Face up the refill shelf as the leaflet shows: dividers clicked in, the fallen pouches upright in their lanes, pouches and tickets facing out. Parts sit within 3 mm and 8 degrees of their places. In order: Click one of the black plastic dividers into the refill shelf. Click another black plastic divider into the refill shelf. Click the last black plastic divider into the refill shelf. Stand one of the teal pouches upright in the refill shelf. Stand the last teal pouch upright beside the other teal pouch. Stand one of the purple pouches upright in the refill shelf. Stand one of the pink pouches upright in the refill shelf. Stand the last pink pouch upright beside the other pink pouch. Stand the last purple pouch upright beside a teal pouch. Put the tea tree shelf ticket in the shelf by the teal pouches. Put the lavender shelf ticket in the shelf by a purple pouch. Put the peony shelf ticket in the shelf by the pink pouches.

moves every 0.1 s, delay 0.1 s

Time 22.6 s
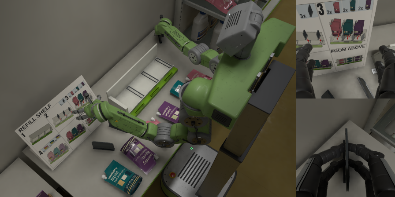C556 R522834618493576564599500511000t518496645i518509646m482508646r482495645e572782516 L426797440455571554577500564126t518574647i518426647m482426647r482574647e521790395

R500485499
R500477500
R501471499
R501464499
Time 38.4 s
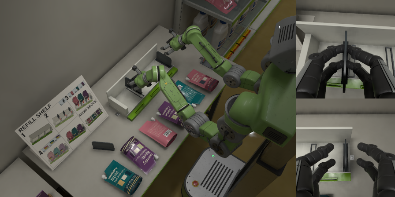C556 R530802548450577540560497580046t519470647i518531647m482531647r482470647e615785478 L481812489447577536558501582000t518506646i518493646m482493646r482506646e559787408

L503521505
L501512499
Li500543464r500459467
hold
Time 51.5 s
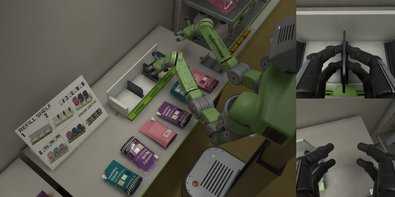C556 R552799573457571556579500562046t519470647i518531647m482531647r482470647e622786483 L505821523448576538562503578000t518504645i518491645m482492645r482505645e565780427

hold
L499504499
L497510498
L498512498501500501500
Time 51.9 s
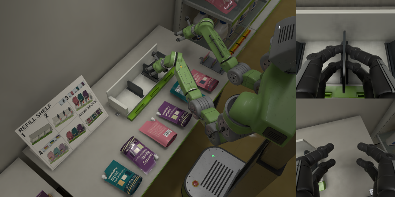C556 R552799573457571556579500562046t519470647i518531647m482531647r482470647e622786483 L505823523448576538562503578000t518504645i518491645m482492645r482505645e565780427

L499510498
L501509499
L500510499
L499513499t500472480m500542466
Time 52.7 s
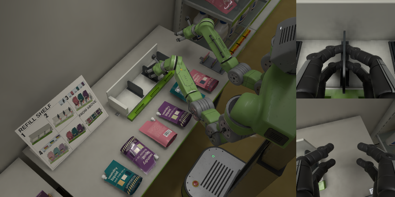C556 R552798573457571556579500562046t519470647i518531647m482531647r482470647e622786483 L504827523447575540562502579000t519504645i518491645m482492645r482505645e565782426

Le499509502
hold
hold
L499509499
L499504499
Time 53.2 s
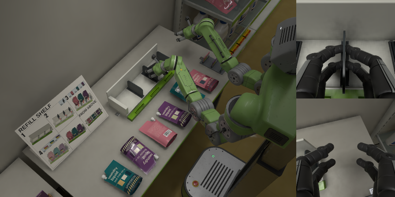C556 R552798573457571556579500562046t519470647i518531647m482531647r482470647e622786483 L504827523447575540562502579000t519503645i518491645m482492645r482504645e565783426

L499500499
L500496499
L500496499
L500496499
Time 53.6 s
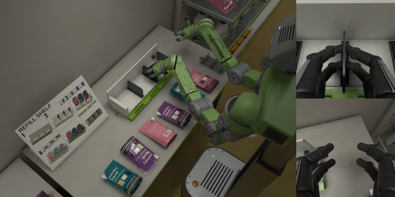C556 R552799573457571555579500562046t519470647i518531647m482531647r482470647e622786483 L504827523447576539562503579000t519504645i518491645m482492645r482505645e565783426

hold
hold
L500498499t500477485i500535477m500534478r500466476
L500500499t500492496i500513495m500513495r500487494
Lt500501500i500500501m500500501r500500501
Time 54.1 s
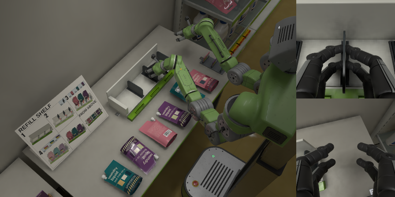C556 R552799573457571555579500562046t519470647i518531647m482531647r482470647e622786483 L504827523447576539562503579000t518504645i518491645m482492645r482505645e565783426

Lt500501500i500499500m500499500r500501500
Lt500501499i500499499m500499499r500501499
L499499499t500501499i500499499m500499499r500501499
L501490498t500507500i500495500m500495500r500507500
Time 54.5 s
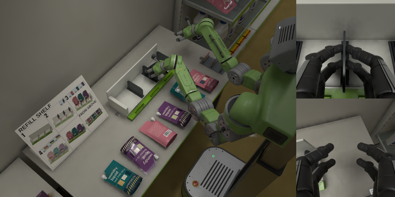C556 R552799573457571556579500562046t519470647i518531647m482531647r482470647e622786483 L504827523447575539562503579002t518506646i518488646m482489646r482507646e565783426

L503479496t500515501i500487500m500487500r500515500
L505473495t500519501i500483500m500482500r500519500
L506471495t500518501i500483501m500482501r500518501
L506467495i500490501m500490501
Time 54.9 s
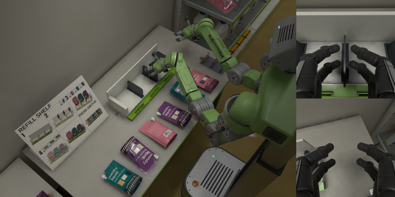C556 R552799573457571555579500562046t519470647i518531647m482531647r482470647e622786483 L505820522447575539562503578026t518520646i518478646m482479646r482519646e566782426

L506467494i500496501
L505472495
L504478496
L502488497
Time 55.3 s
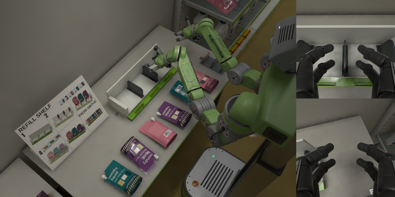C556 R552799573457571555579500562046t519470647i518531647m482531647r482470647e622786483 L507808521447575539562502578046t518531647i518469647m482469647r482530647e567779425

hold
L500499498
Le498504504
hold
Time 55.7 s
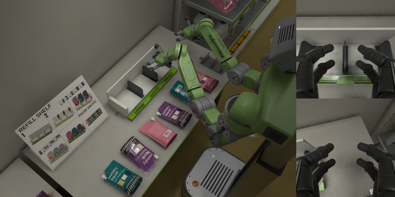C556 R552799573457571556579500562046t519470647i518531647m482531647r482470647e622786483 L508804520447576539562503578046t518531647i518469647m482469647r482531647e567778426

L500499499500500500500
L500499497t500502500i500498500m500497500r500503500
L497501485499500499500t500508500i500492500m500492500r500509500
L492503470498500497500t500513500i500487500m500486500r500514500
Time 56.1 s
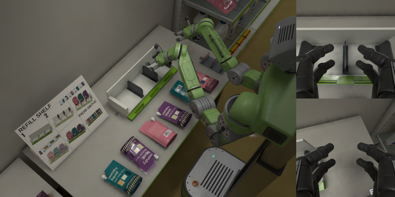C556 R552799573457571556579500562046t519470647i518531647m482531647r482470647e622786483 L508804520447576539562503578047t518532647i518469647m482469647r482531647e567778426

L488505455497499495500t500517500i500483500m500483500r500517500
L485505445497499494500t500518500i500481500m500481500r500518500
L484506439496499494500t500518500i500481500m500481500r500518500
L483507437495498494500t500515500i500481499m500481499r500518499
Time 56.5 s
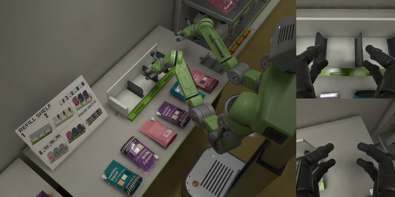C556 R552799573457571555579500562046t519470647i518531647m482531647r482470647e622786483 L503806503452580536562502579082t518550647i518451647m482451647r482549647e566782415

L482508436495498494500t500513500i500485499m500485499r500516499
L482508436495498493500t500511499
L483507436495498493500m500496500r500505500
L483507436495499494500t500502500
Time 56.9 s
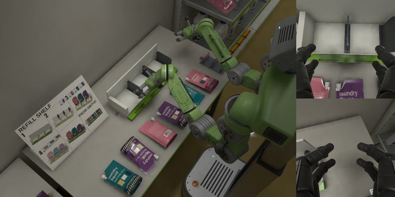C556 R552799573457571555579500562046t519470647i518531647m482531647r482470647e622786483 L497809480457585531560501580118t518567647i518433647m482433646r482567647e565786401

L483507436496499494500
L482508435495498493500
L482507436495498493500
L483507436495499494500
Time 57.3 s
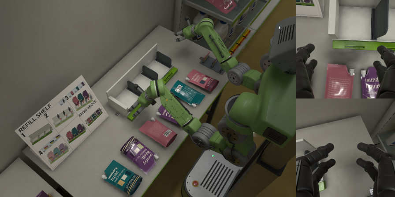C556 R552799573457571555579500562046t519470647i518531647m482531647r482470647e622786483 L489812450466591524559500581124t518570647i518431647m482430646r482570647e566786391

L483508436495499494500
L483508437495498494500
L483507437495498494500
L483507437495498494500
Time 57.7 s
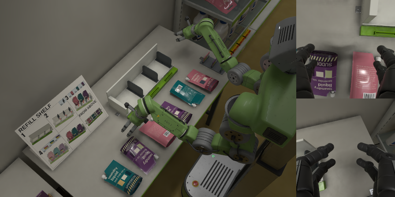C556 R552799573457571556579500562046t519470647i518531647m482531647r482470647e622786483 L482816423474595518558500582124t518570647i518431647m482430646r482570647e564785384

L483507436496498494500
L483507437496498494500
L483507437495499494500
L484507438495499494500
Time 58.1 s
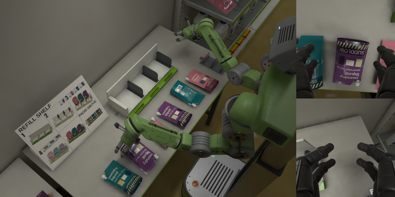C556 R552799573457571556579500562046t519470647i518531647m482531647r482470647e622786483 L475819400481597513556499583124t518570647i518431647m482430646r482570647e558782379

L485506442495499495500
L486505448496499495500
L490504460496499496500
L493502473497499498500
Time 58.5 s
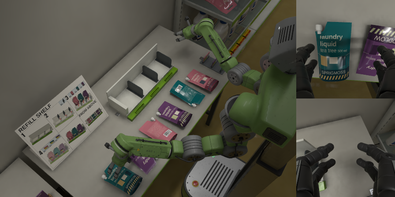C556 R551799573457571556579500562046t519470647i518531647m482531647r482470647e622786483 L468822372491599507555499584124t518570647i518431647m482430646r482570647e548779373

L497501487
L500499496
hold
hold
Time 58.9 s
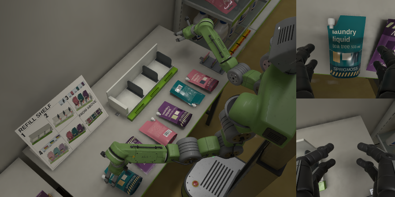C556 R551799573457571556579499562046t519470647i518531647m482531647r482470647e622786483 L466823365493600505554499584124t518570647i518431647m482430646r482570647e545778371

hold
hold
L500510501496500494500
L500520502492500489500
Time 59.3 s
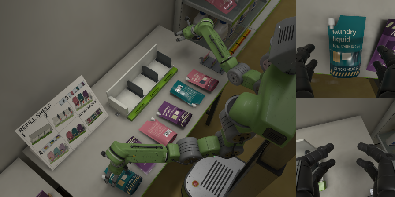C556 R551799573457571556579499562046t519470647i518531647m482531647r482470647e622786483 L466823365493600505554500584124t518570647i518431647m482430646r482570647e545778371

L500526503490500485500
L500527502489500484500
L500526501489500484500
L500524501490500485500t500496500i500503500m500503500r500497500
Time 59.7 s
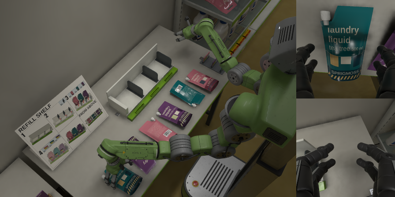C556 R551799573457571556579499562046t519470647i518531647m482531647r482470647e622786483 L466833365514599491554500584124t518570647i518431647m482430646r482570647e535775374

L500520501492500488500t500491500i500508500m500509500r500492500
L501515501494500491500t500488500i500512500m500512500r500488500
L501508501496500496500t500490500i500512500m500512500r500489500
L501502500t500494500i500511500m500512500r500489500
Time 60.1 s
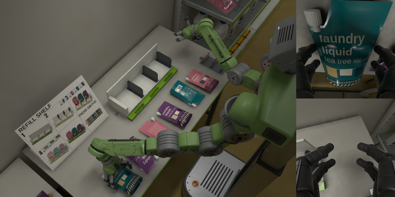C556 R551799573457571556579499562046t519470647i518531647m482531647r482470647e622786483 L466842365533592480554500584107t518562647i518438647m482438647r482562647e522771377

Lt500495500i500512500m500512500r500489500
L502500500500500500500t500493500i500505500m500506500r500490500
Lt500491500i500505500m500506500r500495500
L501499500t500490500i500506500m500506500r500495500
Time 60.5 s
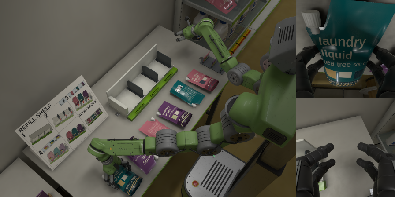C556 R552799573457571556579499562046t519470647i518531647m482531647r482470647e622786483 L466843365533592478554500584093t518557647i518447646m482447646r482553647e521771377

Lr500495500
Lt500497500m500506500
Lt500497500
hold
Lt500496500
Lt500498501i500502501m500502501r500499501
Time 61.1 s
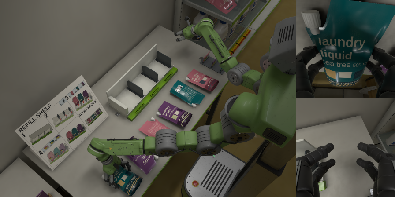C556 R551799573457571556579499562046t519470647i518531647m482531647r482470647e622786483 L466843365533592478554500584086t518551646i518449646m482448646r482551646e521771377

Lt500496501i500508501m500508501r500493501
Lt500492500i500513500m500514500r500487500
Lm500514500
Lt500492500i500512500r500488500
Lt500492500i500512500m500510500r500490500
Lm500510500r500490500
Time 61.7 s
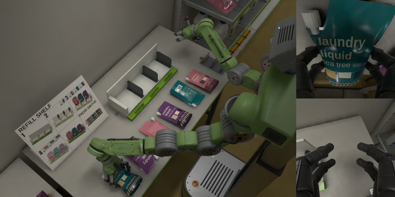C556 R551799573457571556579499562046t519470647i518531647m482531647r482470647e622786483 L466843365533592478554500584079t518548647i518453646m482455647r482545647e521771377

Lt500492499i500512499m500510499r500490499
Lt500493500i500510500m500508500r500492500
Lt500494500i500508500m500506500r500494500
Lt500496500i500507500m500505500r500495500
Li500506500m500504500r500496500
L502497499503501504500t500497500i500505500m500504500r500497500
L503491498506501510500i500504500m500503500r500497500
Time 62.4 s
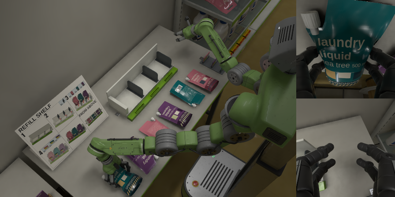C556 R551799573457571556579499562046t519470647i518531647m482531647r482470647e622786483 L466843365533592478554500584076t518547646i518455646m482456647r482544647e521771377

L505485498510500515500r500497500
L505480498512500518500i500504500m500503500r500497500e540518490
L504478498513500520500t500497500e541518490
L503478499514500521500e540516491
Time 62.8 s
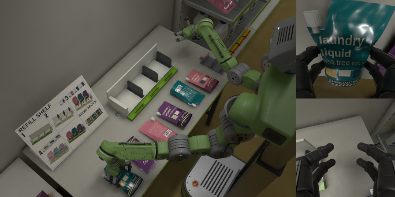C556 R551799573457571556579499562046t519470647i518531647m482531647r482470647e622786483 L467838365515598490554500584078t518547647i518454647m482454647r482545647e535777374

L502478500514501521500e537514492
Re499500501 L501477501514501521500t500496500i500505500m500505500e533514494
L499477502514501521500t500495500i500506500m500506500r500494500
L497478503514501521500i500507500m500507500
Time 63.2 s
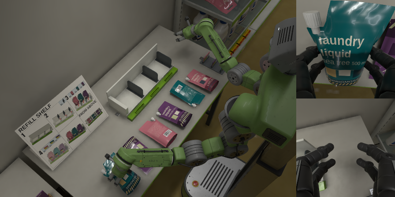C556 R551799573457571556579499562046t519470647i518531647m482531647r482470647e622786483 L466830365484598510555500583078t518548647i518454647m482454647r482546647e551784371

L495480505514501520500
L492481507514501520500
L490482509514501521500i500505500m500506500
L488483510514502521500t500496500m500505500r500496500
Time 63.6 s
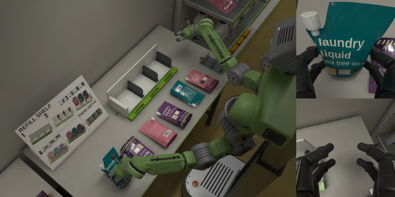C556 R551799573457571556579499562046t519470647i518531647m482531647r482470647e622786483 L462821369454583532556500583077t518547647i518454647m482454647r482545647e562789369

L488483510514502521500i500504500
L489483509515502521500t500497500m500504500
L490482508515502521500t500496500i500505500m500506500
L491482506514502520500t500495500i500507499m500507499r500493499
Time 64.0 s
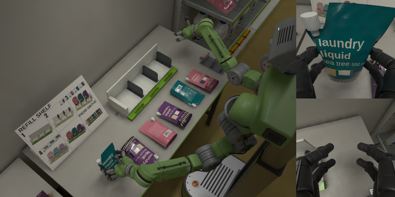C556 R551799573457571556579499562046t519470647i518531647m482531647r482470647e622786483 L456813373434557548559500581078t518548647i518454647m482454647r482546647e568794370

L493484505512501517500t500494500i500509499m500509499r500492499
L496487503510501513500
L498491502506501508500i500506500m500506500r500495500
Lt500496500i500504500m500504500r500496500
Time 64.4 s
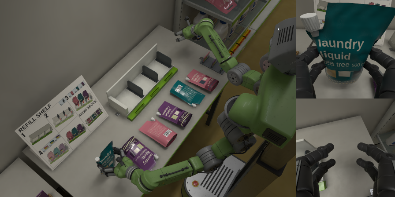C556 R551799573457571556579499562046t519470647i518531647m482531647r482470647e622786483 L453807376425533557560500580074t518547647i518456646m482456647r482544647e570797370

L501497500501500502500i500503500r500497500
Lt500497500m500504500r500497500
Li500503500m500504500r500497500
Lm500504500r500497500
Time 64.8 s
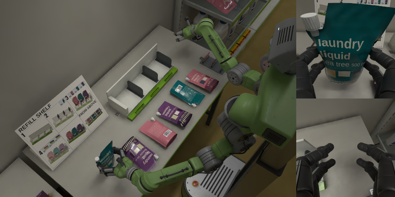C556 R551799573457571556579499562046t519470647i518531647m482531647r482470647e622786483 L452807376424531557560500580076t518547647i518455646m482454647r482545647e570798370

Lt500497500i500503500m500504500r500497500
Lm500504500 B495495500
L502498500r500497500 B485486500
B474475500
